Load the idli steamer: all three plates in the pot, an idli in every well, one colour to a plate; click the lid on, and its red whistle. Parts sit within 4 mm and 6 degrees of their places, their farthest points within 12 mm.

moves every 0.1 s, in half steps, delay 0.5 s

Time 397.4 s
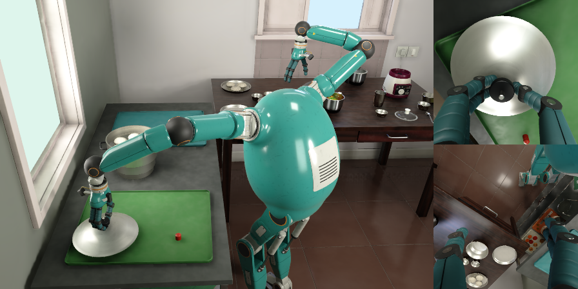C530 R602672727501600500426500433126t500425646i512574647m488574647e671629702 L403729522500600500533500594024t500518645i512478646m488475646e474646531

L503424569e502492501
L504444583
L505462594
L504480600
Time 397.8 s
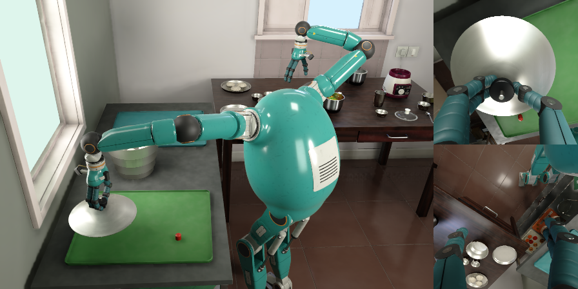C530 R602671726501600500426500433126t500425646i512574647m488574647e671629702 L403708525500600500533500594024t500518645i512478646m488475646e478642530

L505490602
L505494604
L505496602
L505496604
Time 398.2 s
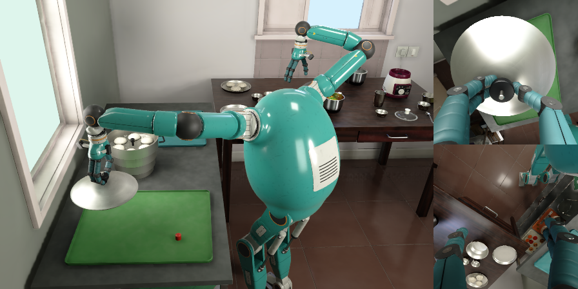C530 R602672727501600500426500433126t500425646i512574647m488574647e671629702 L404693541500600500533500594024t500518645i512478646m488475646e478641531

L505496604
L504496600
L505498602
L505498604
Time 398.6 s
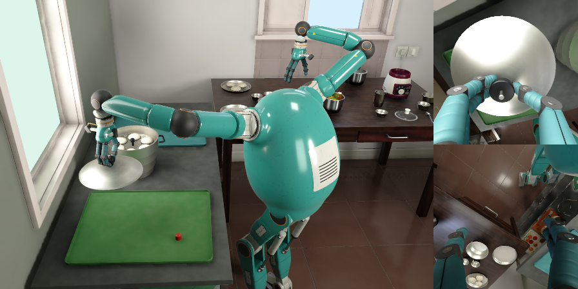C530 R602672727501600499426500433126t500425646i512574647m488574647e671629702 L405691563500600500533500594024t500518645i512478646m488475646e473641535

L505496602
L506496599
L506498599
L506498598e462512563
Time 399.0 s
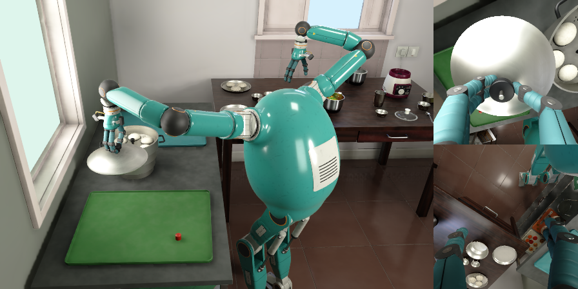C530 R602672727501600500426500433126t500425646i512574647m488574647e671629702 L406690586500600500533500594024t500518645i512478646m488475646e464644542

L504500592e466510564
L505502585
L504508573
L503508553
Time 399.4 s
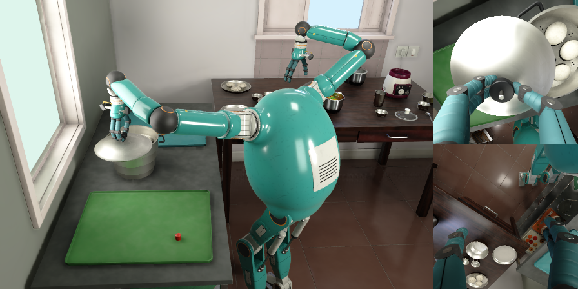C530 R602672727501600500426500433126t500425646i512574647m488574647e671629702 L407690609500600500533500594024t500518645i512478646m488475646e454648555

L502512533
L501508514
hold
hold
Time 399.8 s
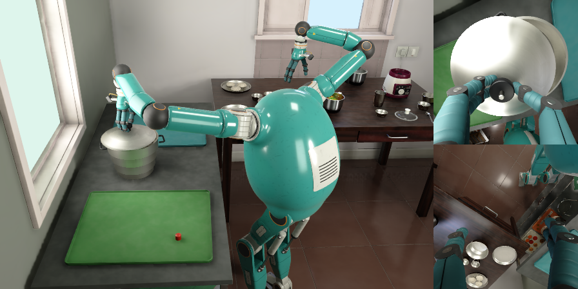C530 R602672727501600499426500433126t500425646i512574647m488574647e671629702 L408691628500600500533500594024t500518645i512478646m488475646e447651568

L503504505
L505512513
L502516510
L501514504
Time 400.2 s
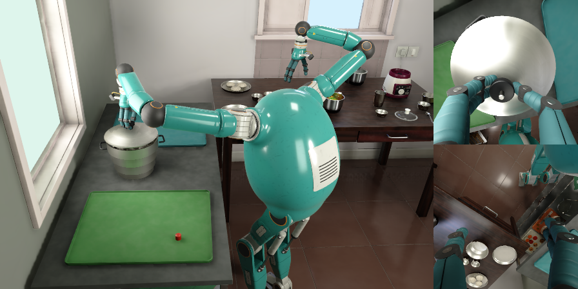C530 R602672727501600499426500433126t500425646i512574647m488574647e671629702 L409694635500600500533500594024t500518645i512478646m488475646e446652572

hold
L502500500
hold
L500498500
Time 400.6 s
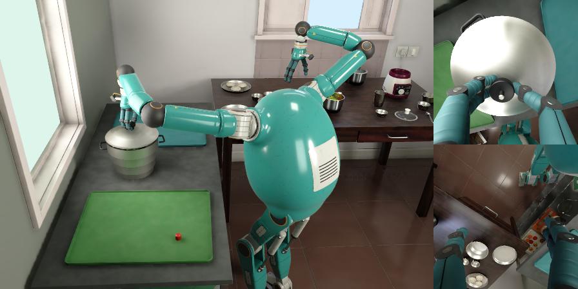C530 R602672727501600499426500433126t500425646i512574647m488574647e671629702 L409696637500600500533500594024t500518645i512478646m488475646e445653572

hold
L500504500
L500510500
L500514500
L500520500
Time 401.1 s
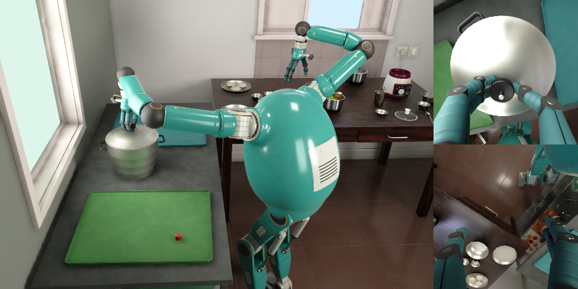C530 R602672727501600499426500433126t500425646i512574647m488574647e671629702 L409697636500600500533500594024t500518645i512478646m488475646e445653572

L500526500
L500530500
hold
L500528500
L500520500
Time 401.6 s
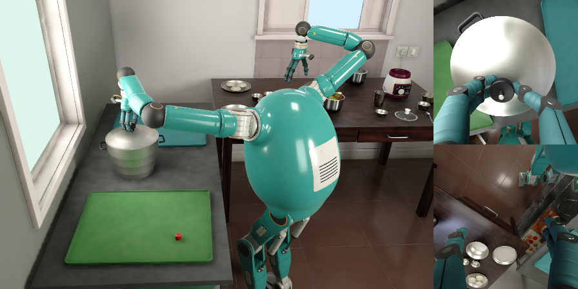C530 R603672727501600499426500433126t500425646i512574647m488574647e671629702 L409698636499600501533500594024t500517645i512478646m488475646e445653572

L500512500
L500504500
L500496500
hold
